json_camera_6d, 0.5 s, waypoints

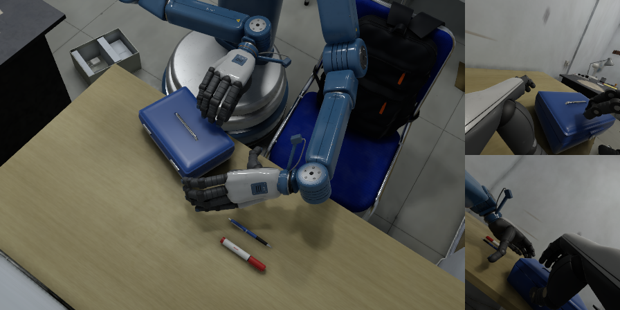R -29 -106 1303, -37 89 28, -27 19 -95, 64, tips 21 24 177, 30 109 178, 6 109 178, -18 110 173, -39 113 155. L -37 24 1272, -55 -30 78, 82 -37 43, 136, tips 21 53 149, 30 -184 147, 6 -185 148, -18 -186 143, -44 -180 115. Camera 1177, 7 -48 -87
{"right": {"position": [-0.029, -0.106, 1.303], "rotation": [0.890, 0.423, -0.167, -0.266, 0.185, -0.946], "gripper": 0.064, "thumb": [0.021, 0.024, 0.177], "index": [0.030, 0.109, 0.178], "middle": [0.006, 0.109, 0.178], "ring": [-0.018, 0.110, 0.173], "little": [-0.039, 0.113, 0.155]}, "left": {"position": [-0.037, 0.024, 1.272], "rotation": [-0.159, -0.879, -0.450, 0.822, -0.370, 0.432], "gripper": 0.136, "thumb": [0.021, 0.053, 0.149], "index": [0.030, -0.184, 0.147], "middle": [0.006, -0.185, 0.148], "ring": [-0.018, -0.186, 0.143], "little": [-0.044, -0.180, 0.115]}}

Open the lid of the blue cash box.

{"right": {"position": [-0.033, -0.102, 1.307], "rotation": [0.891, 0.422, -0.169, -0.266, 0.183, -0.947], "gripper": 0.063, "thumb": [0.021, 0.023, 0.177], "index": [0.030, 0.109, 0.178], "middle": [0.006, 0.108, 0.177], "ring": [-0.018, 0.109, 0.173], "little": [-0.039, 0.113, 0.155]}, "left": {"position": [-0.037, 0.024, 1.272], "rotation": [-0.161, -0.878, -0.450, 0.823, -0.371, 0.430], "gripper": 0.136, "thumb": [0.021, 0.053, 0.148], "index": [0.030, -0.184, 0.147], "middle": [0.006, -0.185, 0.148], "ring": [-0.018, -0.185, 0.144], "little": [-0.045, -0.179, 0.115]}}
